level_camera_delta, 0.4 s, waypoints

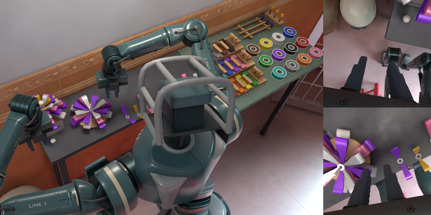R -83 1043 844, 0 100 0, 96 0 28, 23. L -299 994 576, 0 100 1, 82 0 57, 35. Base. Camera 1943, 9 79 60, 99 -11 0

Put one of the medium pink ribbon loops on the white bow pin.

R621536537500499500500 L500500500 B500500500
